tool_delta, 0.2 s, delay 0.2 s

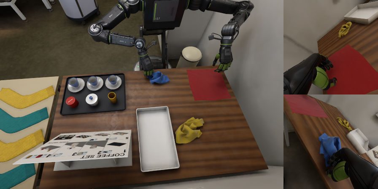R 57 785 579, -2 100 5, 51 5 -86, 13, tips 15 33 124, 22 62 126, 4 61 126, -12 61 121, -28 64 109. L 495 680 540, -1 100 -3, -10 3 99, 33, tips 15 -22 124, 21 -71 125, 4 -71 125, -13 -72 122, -27 -74 109. Base. Camera 802, 1 90 44, 100 -1 0

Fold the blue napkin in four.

R489484506501500500501t500500500i499500500m500500500r500500500l500500500 L500500500500500500501t500500500m500499500r500500500l500500500 B500500500
